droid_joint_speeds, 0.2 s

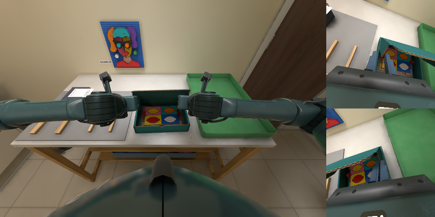R joints 74 39 -83 130 -153 94 89, 475 -110 169, 78 -1 -63, -4 -100 -4, 2. L joints 76 46 -83 137 -150 92 90, 455 139 179, 77 -1 -64, 4 -100 6, 22. Torso joints 370. Base. Head 0 46. Camera 110 0 499, 70 0 -72, 0 -100 0

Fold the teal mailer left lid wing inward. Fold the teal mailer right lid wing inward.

[0.00, 0.01, 0.00, 0.00, 0.00, -0.01, 0.00, 1.00, -0.04, 0.55, 0.41, -0.03, 0.77, -0.68, -0.16, 0.71, 0.000, 0.000, 0.000, 0.00, 0.00, 0.00]
